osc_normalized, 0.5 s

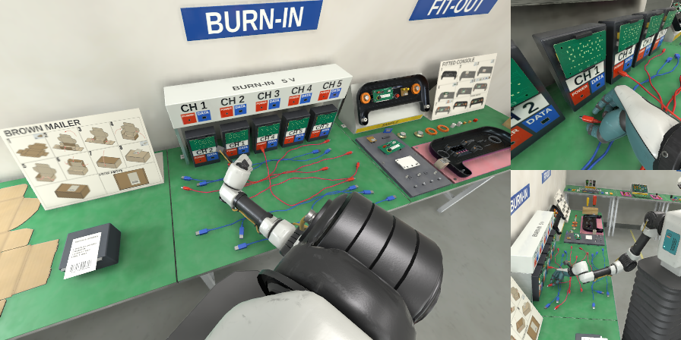R 509 -452 21, 65 0 -76, 1 -100 0, 11, tips 15 28 124, 15 65 125, 6 43 74, -10 40 66, -21 39 59. Base. Head -49 49. Camera 53 -63 688, 42 -49 -76, -75 -66 2

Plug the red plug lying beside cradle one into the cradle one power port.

[0.030, 0.006, -0.043, 0.000, 0.001, -0.019, 1.00, 0.001, 0.055, 0.000, 0.009, -0.054, 0.002, 0.000, 0.000, 0.000, 0.000, 0.000, 0.000, 0.000, 0.000, 0.000, 0.000, 0.000, 0.000, 0.000, 0.000]
